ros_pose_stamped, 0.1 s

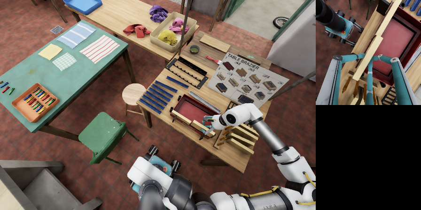R 446 -111 123, -4 20 -98, 100 -4 -5, 13, tips 0 -18 199, 4 9 196, -4 9 196. Base. Camera 104 24 971, 34 22 -91, 53 -85 -1
pose: {position: {x: 0.4460, y: -0.1109, z: 0.1225}, orientation: {x: -0.718, y: -0.688, z: -0.054, w: 0.089}}
gripper: {position: 0.0125}
thumb: {thumb_x: 0.0000, thumb_y: -0.0179, thumb_z: 0.1987}
index: {index_x: 0.0043, index_y: 0.0092, index_z: 0.1965}
middle: {middle_x: -0.0037, middle_y: 0.0092, middle_z: 0.1963}
base: {forward: 0.0000, left: 0.0000, turn_left: 0.000}

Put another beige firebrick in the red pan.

pose: {position: {x: 0.4432, y: -0.1072, z: 0.1093}, orientation: {x: -0.718, y: -0.688, z: -0.054, w: 0.091}}
gripper: {position: 0.0092}
thumb: {thumb_x: 0.0000, thumb_y: 0.0068, thumb_z: 0.1906}
index: {index_x: -0.0123, index_y: -0.0068, index_z: 0.1876}
middle: {middle_x: 0.0115, middle_y: -0.0066, middle_z: 0.1878}
base: {forward: 0.0000, left: -0.0001, turn_left: 0.000}
